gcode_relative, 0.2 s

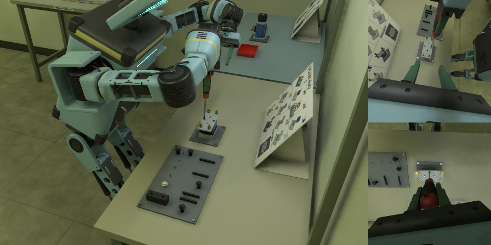R 380 39 229, 0 2 -100, -25 97 2, 33. L 387 205 262, 0 -66 -75, -100 0 0, 46. Base. Camera 694 -1068 856, -28 77 -57, 94 35 1

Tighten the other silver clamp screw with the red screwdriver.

T1 G91 G1 X0.0 Y-1.2 Z0.3 A0.0 B0.5 C-25.8 S0.5
